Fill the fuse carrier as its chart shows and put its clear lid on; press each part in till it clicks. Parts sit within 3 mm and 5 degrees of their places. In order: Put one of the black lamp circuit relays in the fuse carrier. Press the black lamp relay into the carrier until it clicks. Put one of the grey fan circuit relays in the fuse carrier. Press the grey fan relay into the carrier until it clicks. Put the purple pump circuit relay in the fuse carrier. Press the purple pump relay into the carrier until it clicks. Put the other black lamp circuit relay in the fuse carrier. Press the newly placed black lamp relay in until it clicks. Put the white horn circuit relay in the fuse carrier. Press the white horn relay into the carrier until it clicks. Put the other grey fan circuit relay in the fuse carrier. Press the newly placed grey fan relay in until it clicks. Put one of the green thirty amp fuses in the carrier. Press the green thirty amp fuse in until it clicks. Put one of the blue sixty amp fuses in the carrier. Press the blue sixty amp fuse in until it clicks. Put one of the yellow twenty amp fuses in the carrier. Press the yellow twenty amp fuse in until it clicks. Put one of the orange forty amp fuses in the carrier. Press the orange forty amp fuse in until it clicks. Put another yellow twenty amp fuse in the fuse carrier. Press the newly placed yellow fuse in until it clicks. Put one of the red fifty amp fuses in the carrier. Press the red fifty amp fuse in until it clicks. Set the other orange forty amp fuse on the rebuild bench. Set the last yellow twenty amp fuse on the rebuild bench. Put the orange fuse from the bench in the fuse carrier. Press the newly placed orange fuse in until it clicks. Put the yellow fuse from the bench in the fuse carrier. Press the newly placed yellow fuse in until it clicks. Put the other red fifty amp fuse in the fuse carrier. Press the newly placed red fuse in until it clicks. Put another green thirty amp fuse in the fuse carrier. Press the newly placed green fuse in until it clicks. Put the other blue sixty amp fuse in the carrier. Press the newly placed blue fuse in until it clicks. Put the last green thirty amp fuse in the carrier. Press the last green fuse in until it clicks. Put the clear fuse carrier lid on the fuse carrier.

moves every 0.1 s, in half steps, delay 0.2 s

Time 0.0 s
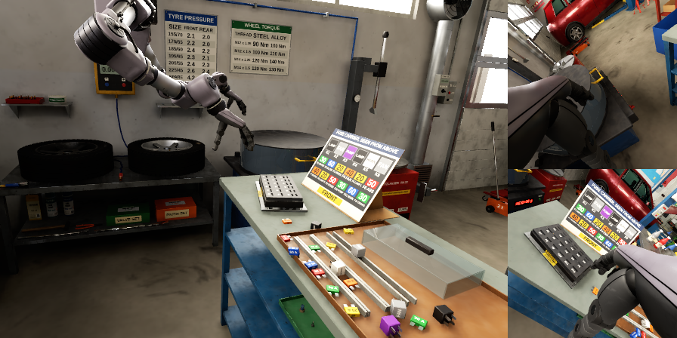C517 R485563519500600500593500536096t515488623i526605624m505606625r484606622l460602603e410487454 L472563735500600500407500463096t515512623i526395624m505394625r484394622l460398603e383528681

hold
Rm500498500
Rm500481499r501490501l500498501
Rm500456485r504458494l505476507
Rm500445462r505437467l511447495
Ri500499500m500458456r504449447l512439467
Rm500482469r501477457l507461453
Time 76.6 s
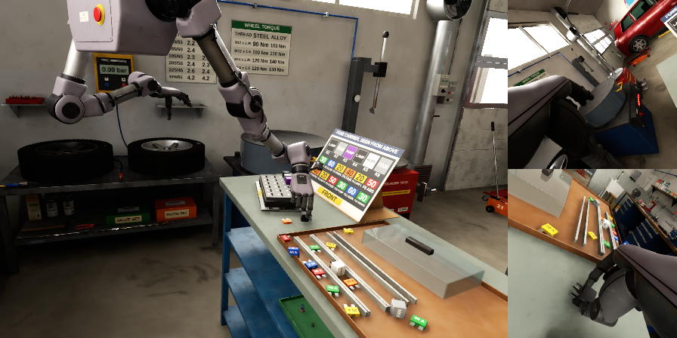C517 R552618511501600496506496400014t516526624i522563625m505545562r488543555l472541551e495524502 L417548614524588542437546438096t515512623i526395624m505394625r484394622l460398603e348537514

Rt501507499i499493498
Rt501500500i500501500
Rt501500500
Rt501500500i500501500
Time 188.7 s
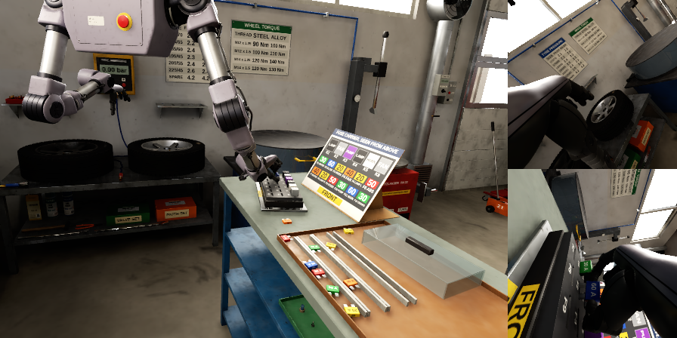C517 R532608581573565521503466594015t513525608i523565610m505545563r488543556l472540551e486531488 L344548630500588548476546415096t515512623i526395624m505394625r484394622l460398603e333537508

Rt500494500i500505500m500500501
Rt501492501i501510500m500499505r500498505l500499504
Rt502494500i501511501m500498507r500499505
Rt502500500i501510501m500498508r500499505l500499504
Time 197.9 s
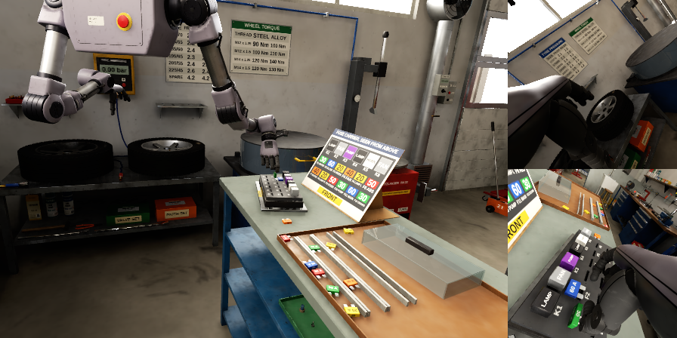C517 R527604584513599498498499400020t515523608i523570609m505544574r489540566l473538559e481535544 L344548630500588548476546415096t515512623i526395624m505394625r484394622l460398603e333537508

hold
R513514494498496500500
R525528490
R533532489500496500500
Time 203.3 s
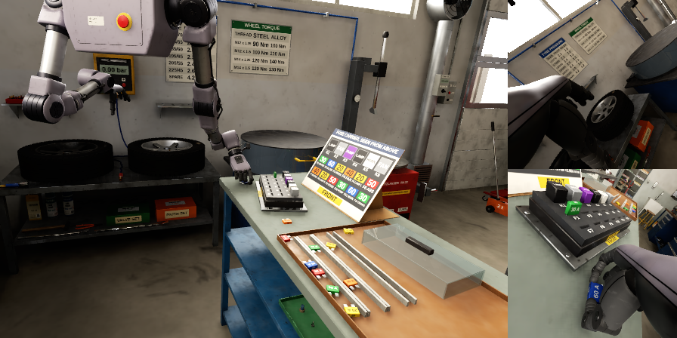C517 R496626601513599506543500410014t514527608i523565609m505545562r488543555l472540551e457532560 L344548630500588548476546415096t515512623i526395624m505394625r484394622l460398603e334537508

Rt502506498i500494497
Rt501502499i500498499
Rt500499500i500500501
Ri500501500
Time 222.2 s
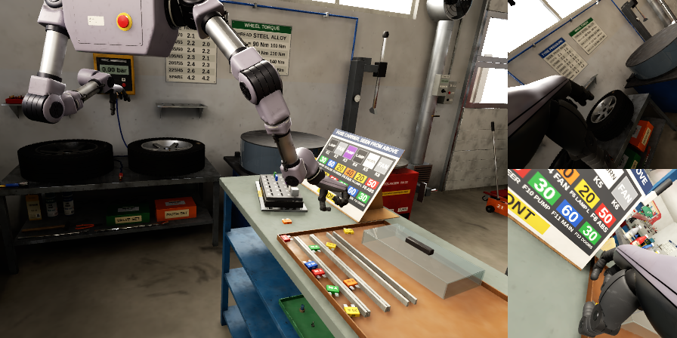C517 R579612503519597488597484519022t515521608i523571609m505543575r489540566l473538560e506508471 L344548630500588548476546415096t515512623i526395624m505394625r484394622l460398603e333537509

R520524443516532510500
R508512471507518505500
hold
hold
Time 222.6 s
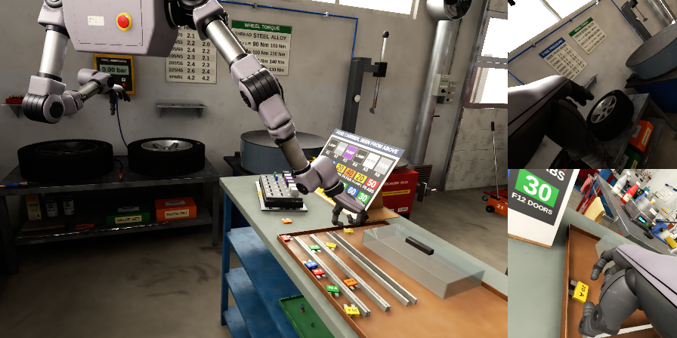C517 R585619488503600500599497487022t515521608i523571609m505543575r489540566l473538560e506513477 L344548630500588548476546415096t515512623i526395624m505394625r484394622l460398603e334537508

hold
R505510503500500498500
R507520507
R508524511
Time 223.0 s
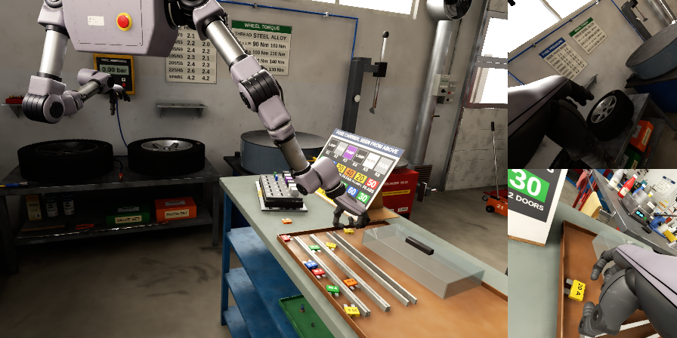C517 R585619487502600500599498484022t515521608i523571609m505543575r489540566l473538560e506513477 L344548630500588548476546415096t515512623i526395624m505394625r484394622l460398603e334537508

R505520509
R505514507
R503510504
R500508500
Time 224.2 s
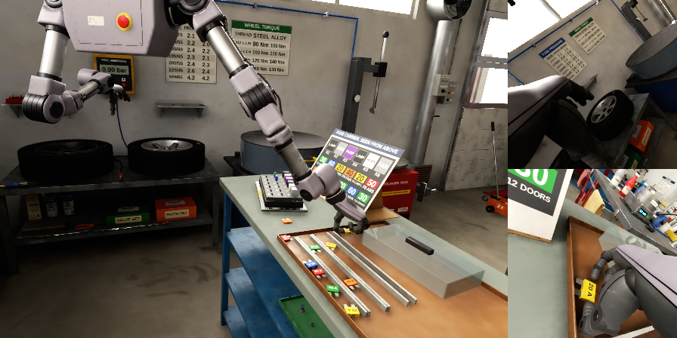C517 R587625489503600500599497484022t515521608i523571609m505543575r489540566l473538560e505521489 L344548630500588548476546415096t515512623i526395624m505394625r484394622l460398603e333537508

Rt500505501i500496501
Ri500495500
Rt500505500i499495499
Ri499495500
Ri499495500
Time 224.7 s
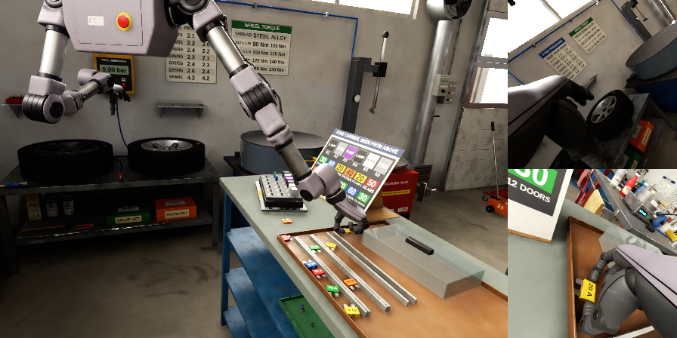C517 R587625489502600500599498484019t515522608i523567610m505543575r489540566l473538560e505521489 L344548630500588548476546415096t515512623i526395624m505394625r484394622l460398603e333537508

Rt500502500i500498500
Rt500501500i500499499m500500499r500500499l500500499
Rt501504499i500497498m500500497r500500497l500500498
Rt501505499i500494497l500500497
R500498502m500500497r500500497
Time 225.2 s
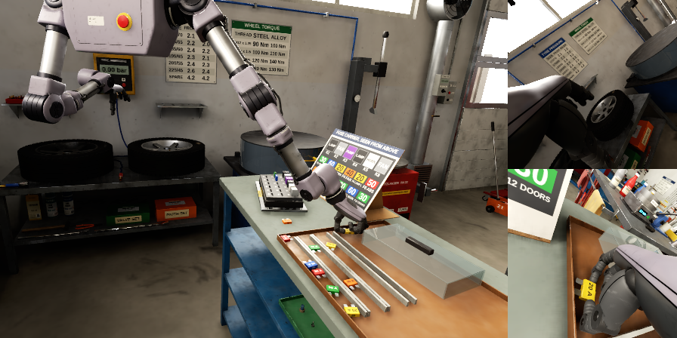C517 R587625489502600500599498484015t515524608i522565610m505543574r489540566l473538559e505521489 L344548630500588548476546415096t515512623i526395624m505394625r484394622l460398603e333537508

R503494504500500498500t500506499i499492498m500500497r500500497l500500498
R502488502i499492497m500500497r500500497l500500498
R500480498500500500500m500500497r500500497l500500498
R497472496t501506498m500500497r500500497l500500498
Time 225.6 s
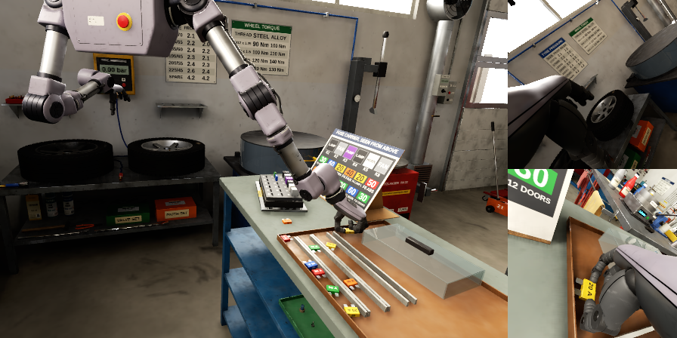C517 R587624489503600500599497484014t515525608i522564610m505543570r489540562l473538556e505520488 L344548630500588548476546415096t515512623i526395624m505394625r484394622l460398603e333537508

R500460500
R500456502m500500497r500501497l500501498
R500468500
hold
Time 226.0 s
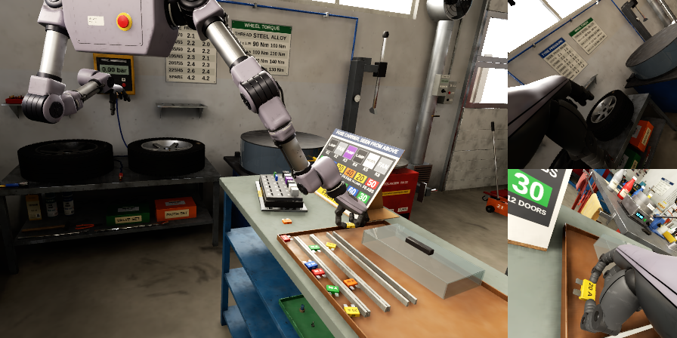C517 R587618489503600500599497484014t515525608i522564610m505543567r489540558l473538554e506514479 L344548630500588548476546415096t515512623i526395624m505394625r484394622l460398603e333537509

R498500502m500501498r500501499l500501498
hold
R499498504
R498490525
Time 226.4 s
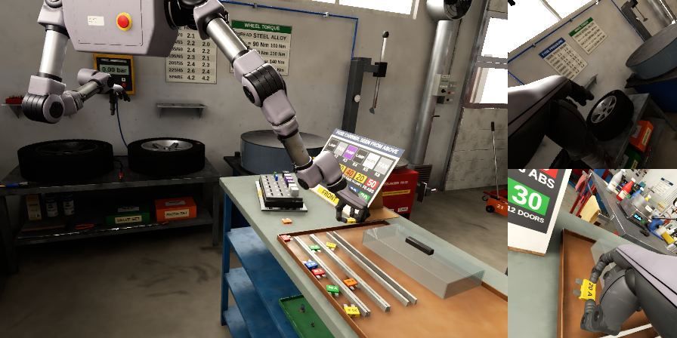C517 R587615489503600500599497484014t515525608i522564610m505544564r488541556l473539552e508509475 L344548630500588548476546415096t515512623i526395624m505394625r484394622l460398603e333537508

R497482551500502498500
R495478576499504496500t502506498r500501500l500501499
R488482587499506494500
R481492592499506496500
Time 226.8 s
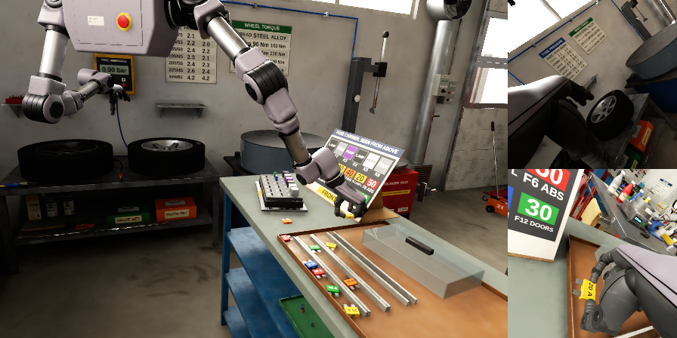C517 R587612496504600500599496483014t515525608i522564610m505544563r488542556l472539551e509507474 L344548630500588548476546415096t515512623i526395624m505394625r484394622l460398603e333537508

R477500592502508498500
R475504593502510498500
R473504591500510500500
R469506589500510502500
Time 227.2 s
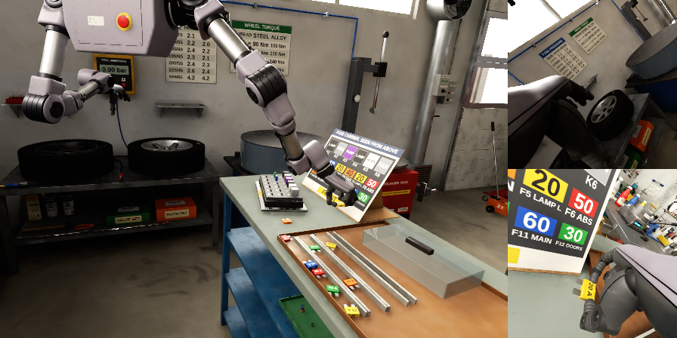C517 R583611514507600500597493478014t515525608i522564610m505544563r488543556l472540550e510509478 L344548630499588548476546415096t515512623i526395624m505394625r484394622l460398603e334537508

R468508585501512504500
R467516580501512506500
R471522567499510506500
R481536539499506504500
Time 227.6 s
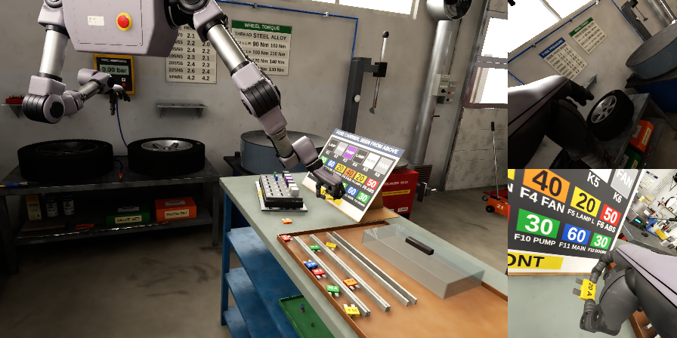C517 R576612532505600499595495470014t515525608i522564610m505544563r488543556l472540550e506518486 L344548630499588548476546415096t515512623i526395624m505394625r484394622l460398603e334537508

R494546515
R500548500
R500540498
R500530498
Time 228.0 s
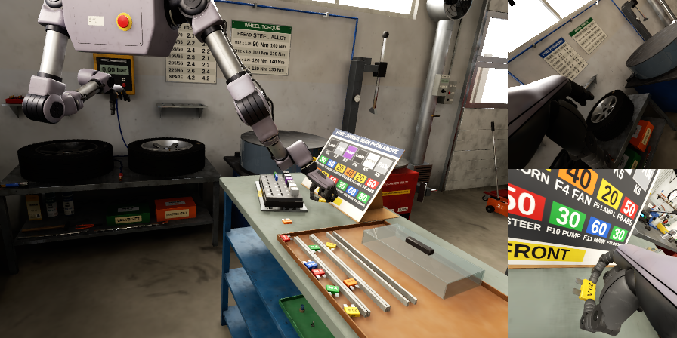C517 R573620539502600499594497467014t515525608i522564610m505544563r488543556l472540550e501526497 L344548630499588548476546415096t515512623i526395624m505394625r484394622l460398603e334537508

R500520500
R500510500
hold
hold
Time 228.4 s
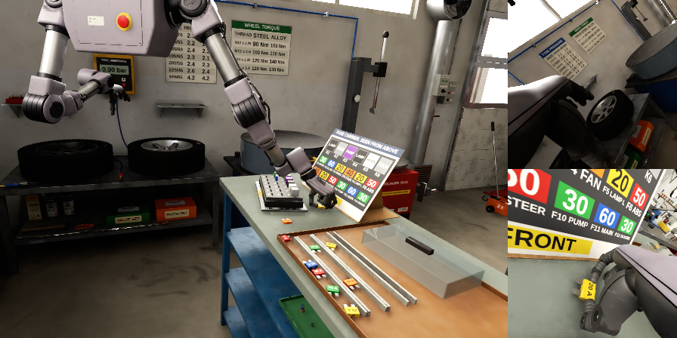C517 R573626539503600499594497467014t515525608i522564610m505544563r488543556l472540550e499530504 L344548630499588548476546415096t515512623i526395624m505394625r484394622l460398603e334537508

R500500500
hold
Rt501503499i500496498
Rt499500500i500499500
Rt500499500i500501500
hold
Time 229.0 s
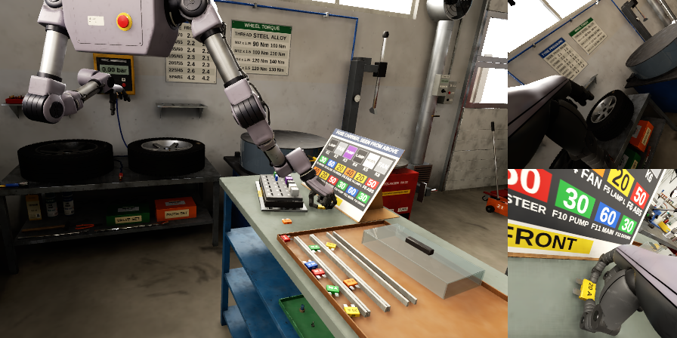C517 R573626539503600499594497467015t516525609i522564610m505544563r488543556l472540550e498530504 L344548630500588548476546415096t515512623i526395624m505394625r484394622l460398603e333537508

Rt500499500i500501500
Rt500498500
Rt500494500i500505499m500500501
Rt500493501i500507499m500499505r500498505l500499504
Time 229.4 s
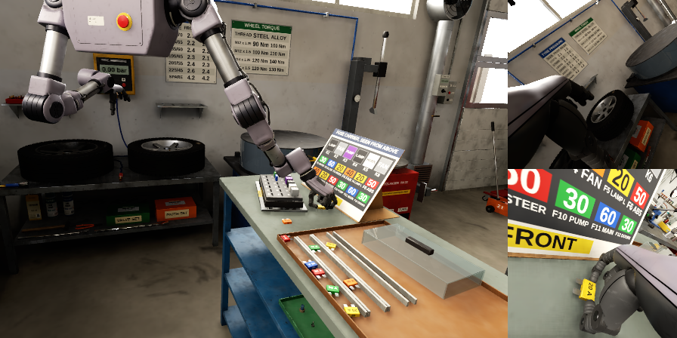C517 R573626539503600499594497467017t515524609i523566610m505544563r488543556l472540550e498530504 L344548630500588548476546415096t515512623i526395624m505394625r484394622l460398603e333537508

Rt500496500m500498507r500499505l500499505
Rt500499500i500502500m500499507r500499505l500499505
R500496500m500500506r500499505l500499504
R500486500t500501499r500499505l500499504
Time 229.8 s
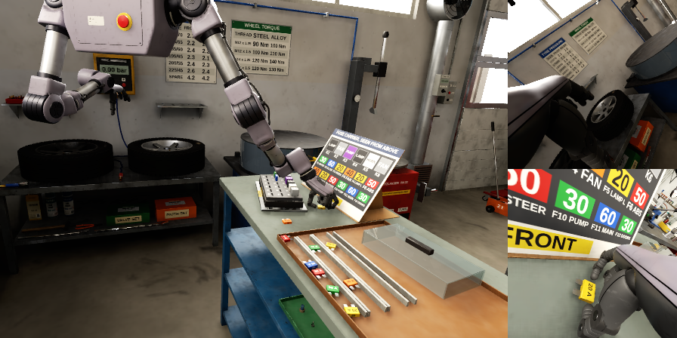C517 R573626539503600499594497467025t515518609i523573609m505543569r488541560l473539554e498530504 L344548630500588548476546415096t515512623i526395624m505394625r484394622l460398603e333537508

R502472500t500501500l500499503
R502460500t500502500
R500466498508500497500t500502500m500500501
R497480492519500493500
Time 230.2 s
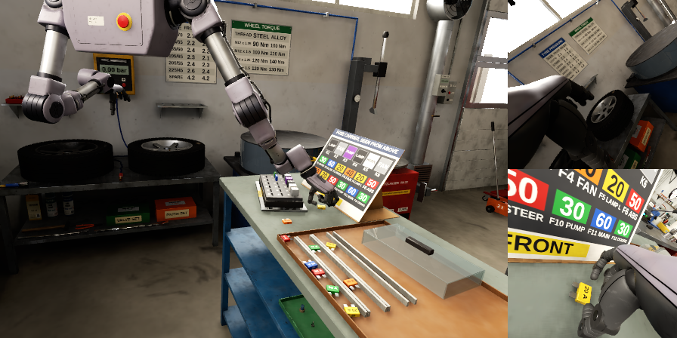C517 R573622539503600499594497467024t515519608i523572609m505543573r489540566l473538559e499529501 L344548630500588548476546415096t515512623i526395624m505394625r484394622l460398603e333537509

R494496487529500492500
R494502485537500491500
R494506485539498490500
R492508485538498495500
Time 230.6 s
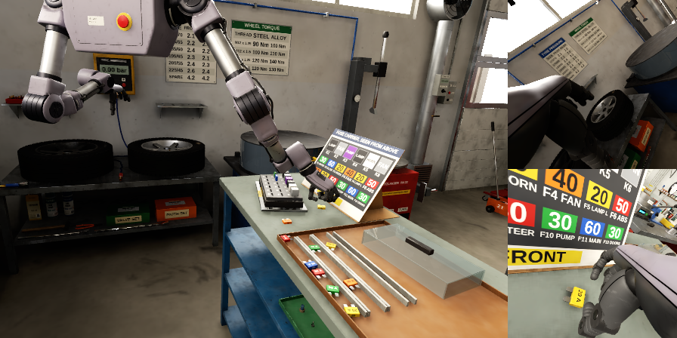C517 R573618538508599513594497466023t515520608i523572609m505543574r489540566l473538559e501525492 L344548630500588548476546415096t515512623i526395624m505394625r484394622l460398603e333537508

R492508487534498499500
R495506491527500502500
R497504492519500503500
R498502498
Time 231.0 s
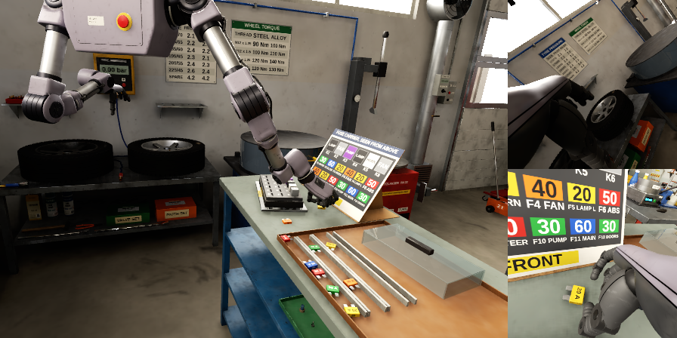C517 R571619536511592537594503467023t515520608i523572609m505543574r489540566l473538559e500522484 L344548630500588548476546415096t515512623i526395624m505394625r484394622l460398603e333537508

hold
hold
R505510507500498502500
R508520515
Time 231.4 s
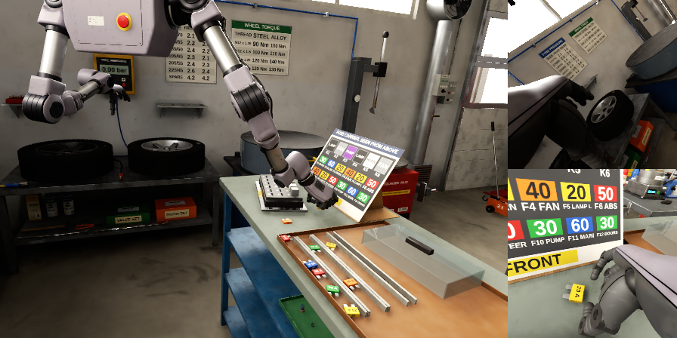C517 R571620536509590542594506467023t515520608i523572609m505543574r489540566l473538559e500521483 L344548630500588548476546415096t515512623i526395624m505394625r484394622l460398603e333537508

R509524521
R509522519
R506518511
R503514508
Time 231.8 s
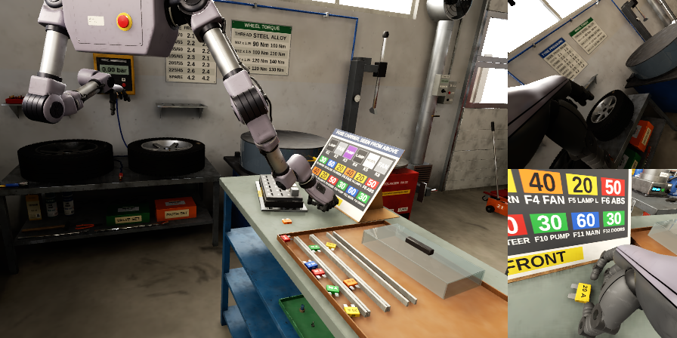C517 R572624539508590543595507468023t515520608i523572609m505543574r489540566l473538559e499524488 L344548630499588548476546415096t515512623i526395624m505394625r484394622l460398603e334537508

R502512502
R500508502
R500506500
hold
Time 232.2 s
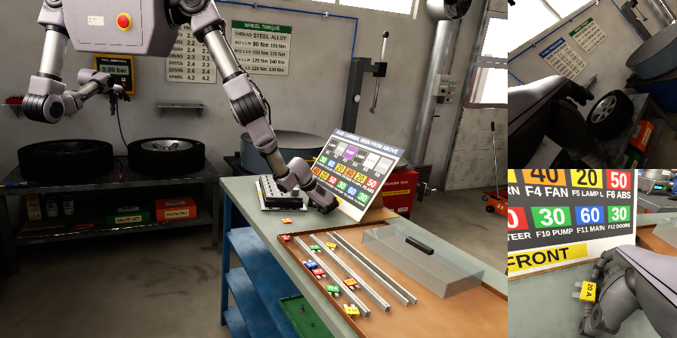C517 R573626540508590543595506468022t515520608i523571609m505543574r489540566l473538559e498527493 L344548630500588548476546415096t515512623i526395624m505394625r484394622l460398603e334537508

Ri500501501
hold
Rt500501501i500499501
Rt500505501i500496501
hold
Ri500496501
Ri499496501
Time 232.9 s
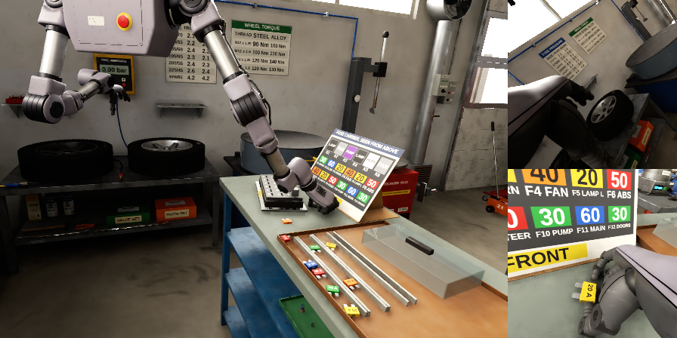C517 R574626540508590543595506468021t516521608i523570609m505543574r489540566l473538559e498527493 L344548630500588548476546415096t515512623i526395624m505394625r484394622l460398603e333537508

Ri499496501
Rt499498500i500499500
Rt500501499i500499499m500500499r500500499
Rt500504499i500496498m500500497r500500497l500500497
Rt500505499
Rt500506499i500494498m500500497r500500497
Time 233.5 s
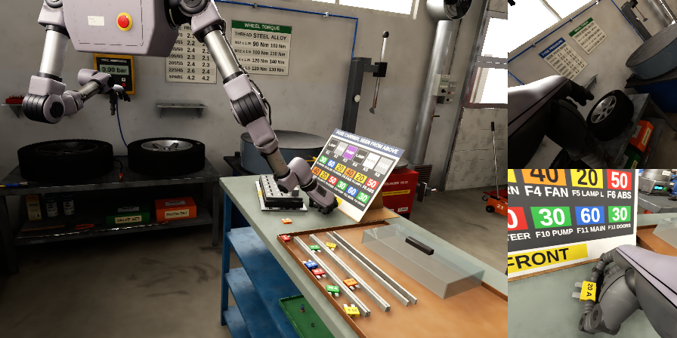C517 R574626541508590543595506468016t516524608i523565609m505543574r489540566l473538559e498527494 L344548630500588548476546415096t515512623i526395624m505394625r484394622l460398603e333537508

R498498498m500500497r500500497l500500498
R498490500m500500497l500500498
R500480500i500494499m500500497r500500497l500500498
R502470500t500502500i500496500m500500497l500501498
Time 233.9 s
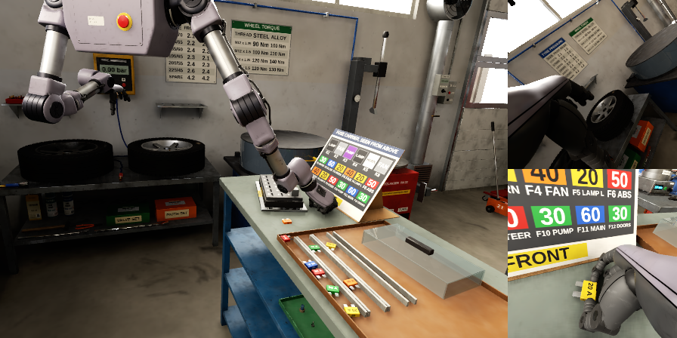C517 R573626540508590543595507468014t516526607i523565609m505543570r489540562l473538556e498527493 L344548630500588548476546415096t515512623i526395624m505394625r484394622l460398603e333537508

R502460500t500501500i500497500m500500497r500501498
R500456500i500497499m500501498
R500468500m500501500r500501500
Ri500496498
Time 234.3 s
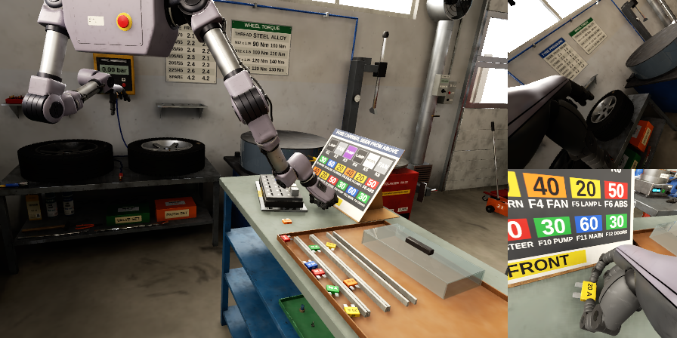C517 R573621540508590543595506468014t516526608i523565610m505543566r488541559l473539553e500523487 L344548630500588548476546415096t515512623i526395624m505394625r484394622l460398603e333537509

Ri500497498
Rl500500501
R498498502500498498500t501503499i500496499m500500501r500500501
R497490505495490495500t501506498i500493497m500499500
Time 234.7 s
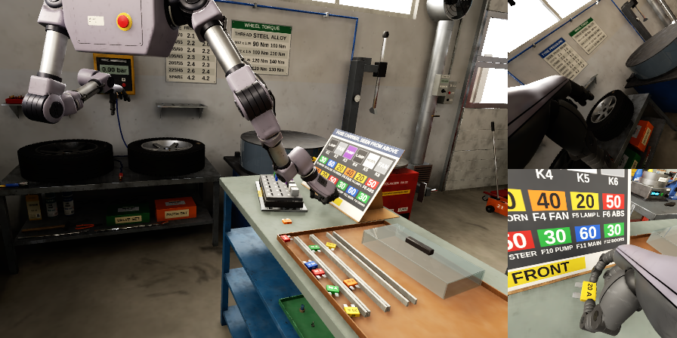C517 R573617540508590543595506468015t515525608i523565610m505544566r488542559l473539553e502520484 L344548630500588548476546415096t515512623i526395624m505394625r484394622l460398603e333537508

R493480509490482489500t501508497i499491496m500500498r500500499l500501499
R492470513486476484500r500501497l500501498
R488468516483474480500t501510497i499490496m500501498
R488468518483474478500m500501498l500501498
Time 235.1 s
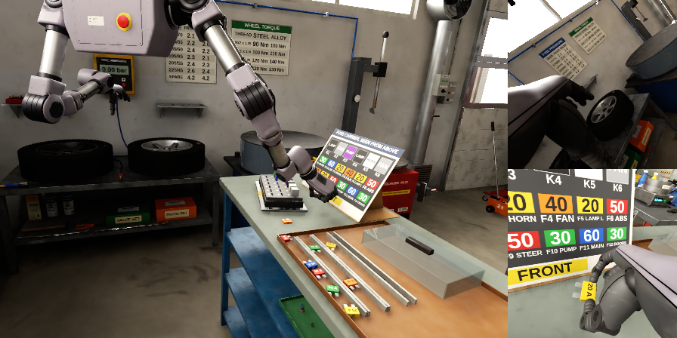C517 R573615541509591540597502474014t516525608i522564609m505544566r488542559l473539554e502519482 L344548630500588548476546415096t515512623i526395624m505394625r484394622l460398603e333537508

R488468516483474478500t502512496i499488495
R486466516483474478500t502514495i499487493
R486468516482474476500t502513496i499488494m500500499r500501499
R485468520482476476500t502514495i499487493
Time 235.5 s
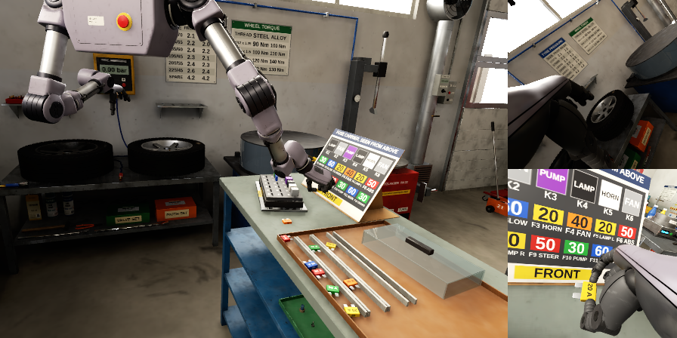C517 R571608544516594531599485493015t515526608i522564610m505545563r488543557l472540551e503516479 L344548630500588548476546415096t515512623i526395624m505394625r484394622l460398603e333537509

R483470521482476476500t503516494i499485492
R481472519482476476500t503515494i499486492
R480476517484476476500t502512496i499489494
R479478519484474476500t501510497i499490496
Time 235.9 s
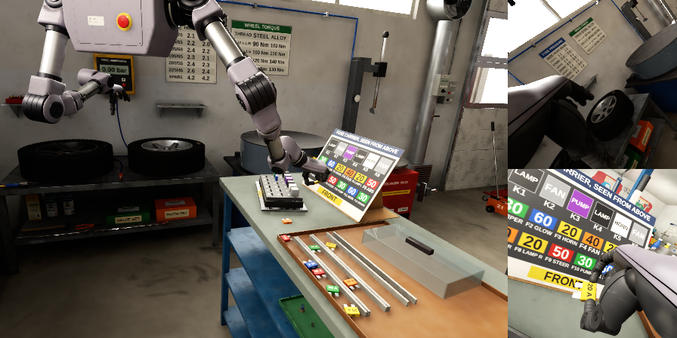C517 R568601548527594522594469513014t515526608i522564610m505545562r488544556l472541551e503515476 L344548630500588548476546415096t515512623i526395624m505394625r484394622l460398603e333537509

R477478520482474476500
R473482520482474476500t502510497
R468484519482476474500i499490495
R466488519484476476500t502511496i499489494
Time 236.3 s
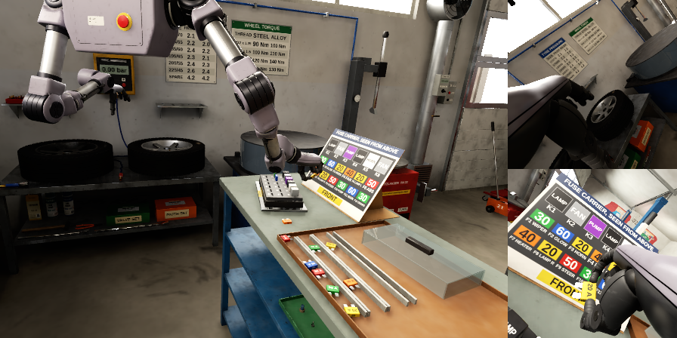C517 R564596551540590517584457533014t515526609i522564610m505545562r488544556l472541551e502514475 L344548630500588548476546415096t515512623i526395624m505394625r484394622l460398603e333537508

R465490521484476476500t502510497i499490495
R463492522482476474500t502511496
R459496522482478474500t502510496
R457498524482478474500t502510497
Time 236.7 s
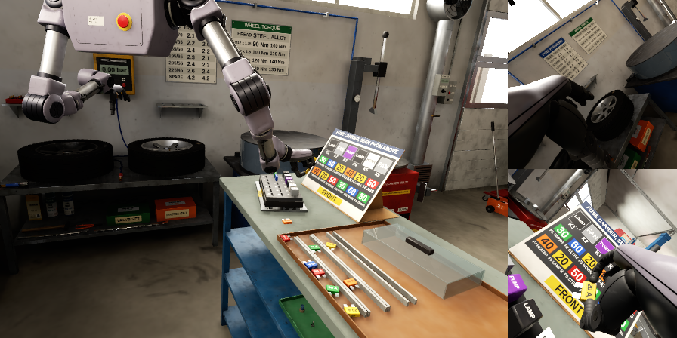C517 R558593555552584514568449552014t516526609i522564610m505545562r488544556l472541551e499516474 L344548630500588548476546415096t515512623i526395624m505394625r484394622l460398603e334537508

R457500522482480474500t502512496i499488494
R455500523480480475500t502514495i499487493
R455502523480478475500t502513495
R457504522480478475500t501510497i499490495
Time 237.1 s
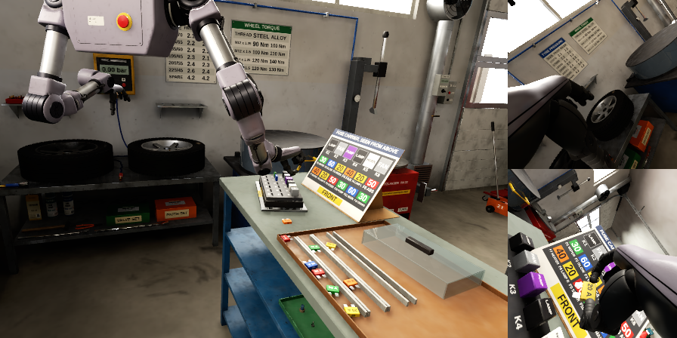C517 R550592560565575513549446568014t516526609i522564610m505545562r488544556l472541551e493520474 L344548630499588548476546415096t515512623i526395624m505394625r484394622l460398603e334537508

R460506520480480475500
R462508520480480475500t502513495i499488493
R464512519480480475500t502512496i499488494
R468516519480480475500t502511496i499489494
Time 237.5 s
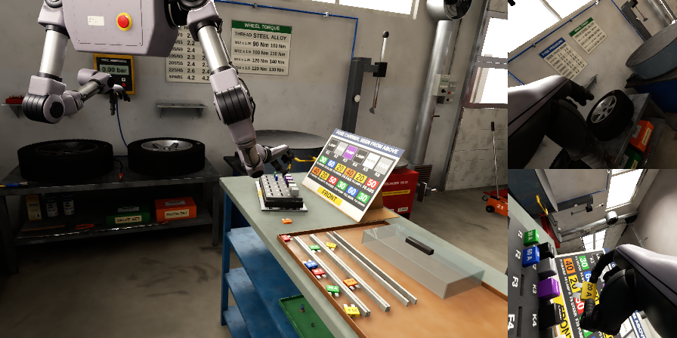C517 R541592564577563513528449582014t516526609i522564610m505545562r488544556l472541551e488524475 L344548630499588548476546415096t515512623i526395624m505394625r484394622l460398603e334537508

R472518518478482477500t502510497i499490495
R478518517479484479500
R482522513481486481500
R489528508488492488500
